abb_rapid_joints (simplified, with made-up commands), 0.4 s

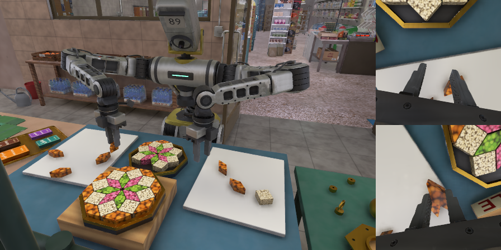R joints 108 40 -108 109 -79 80 -100, 417 -152 80, 0 0 -100, 26 97 0, 26. L joints 109 48 -110 116 -81 80 -50, 390 182 77, 0 0 -100, -91 42 0, 43. Torso joints 365. Base. Camera 1028 348 518, -85 -29 -44, -32 95 0
T_ROB_R: MoveAbsJ [107.7,40.4,-107.9,108.6,-79.5,80.1,-99.7], v10, fine, tool0;
T_ROB_R: g_MoveTo 26.2;
T_ROB_L: MoveAbsJ [109.2,48.2,-109.5,116.3,-80.8,79.9,-49.6], v10, fine, tool0;
T_ROB_L: g_MoveTo 43.2;
Set_torso [365.4];
Set_base [0.0,0.0,0.0];

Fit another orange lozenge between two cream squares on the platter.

T_ROB_R: MoveAbsJ [107.0,30.7,-107.1,109.5,-78.6,77.7,-92.9], v200, fine, tool0;
T_ROB_R: g_MoveTo 23.2;
T_ROB_L: MoveAbsJ [110.4,62.0,-111.6,121.5,-83.6,82.3,-64.2], v200, fine, tool0;
